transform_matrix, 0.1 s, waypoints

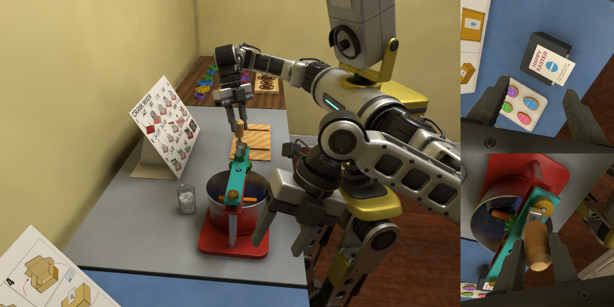R 347 -110 270, -12 34 -93, -94 -34 0, 27. L 407 390 303, 37 -1 -93, -92 16 -37, 64. Base. Camera 567 745 705, -19 -84 -52, -98 22 0
right matrix: 0.318 -0.940 -0.122 0.347 -0.878 -0.341 0.337 -0.110 -0.358 0.000 -0.934 0.270; gripper: 0.027
left matrix: -0.154 -0.916 0.371 0.407 -0.987 0.163 -0.007 0.390 -0.054 -0.367 -0.929 0.303; gripper: 0.064
base: 0.000 0.000 0.000

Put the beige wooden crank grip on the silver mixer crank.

right matrix: 0.315 -0.940 -0.130 0.347 -0.877 -0.341 0.339 -0.111 -0.362 0.007 -0.932 0.251; gripper: 0.017
left matrix: -0.159 -0.915 0.372 0.407 -0.986 0.165 -0.014 0.390 -0.048 -0.369 -0.928 0.303
